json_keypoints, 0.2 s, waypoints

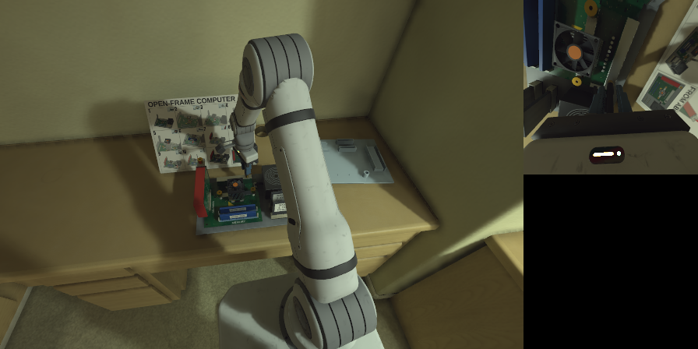R 593 85 96, 0 0 -100, 93 36 0, 20. Camera -1 136 778, 63 -12 -77, -19 -98 0
{"arm": {"points": [593.2, 84.7, 215.8, 574.6, 78.0, 95.8, 611.7, 92.1, 95.8]}}

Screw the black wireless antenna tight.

{"arm": {"points": [593.0, 84.4, 215.7, 583.1, 67.3, 95.7, 602.6, 101.8, 95.7]}}
